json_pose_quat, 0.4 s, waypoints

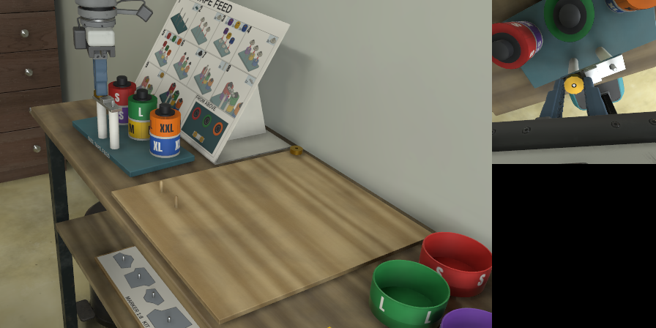R 392 30 943, -1 0 -100, -24 -97 0, 25. Camera 41 -984 1319, 51 73 -45, 84 -54 7
{"arm": {"position": [0.392, 0.030, 0.943], "rotation": [0.002, 0.993, -0.122, -0.003], "gripper": 0.025}}

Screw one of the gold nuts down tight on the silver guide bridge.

{"arm": {"position": [0.392, 0.031, 0.942], "rotation": [0.002, 0.889, -0.457, -0.003], "gripper": 0.023}}
